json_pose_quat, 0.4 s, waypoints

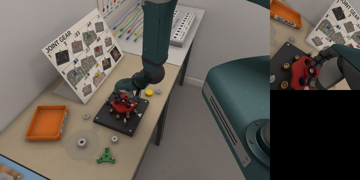R 392 359 86, 2 2 -100, 70 71 3, 30, tips 15 26 123, 24 71 125, 6 70 125. Base. Camera -177 401 733, 69 -11 -72, -15 -99 1
{"arm": {"position": [0.392, 0.359, 0.086], "rotation": [0.005, 0.380, 0.925, 0.013], "gripper": 0.030, "thumb": [0.015, 0.026, 0.123], "index": [0.024, 0.071, 0.125], "middle": [0.006, 0.070, 0.125]}, "base": [0.000, 0.000, 0.000]}

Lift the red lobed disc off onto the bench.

{"arm": {"position": [0.396, 0.358, 0.115], "rotation": [0.005, 0.384, 0.923, 0.012], "gripper": 0.015, "thumb": [0.017, 0.052, 0.115], "index": [0.022, 0.055, 0.121], "middle": [0.006, 0.058, 0.121]}, "base": [0.000, 0.000, 0.001]}
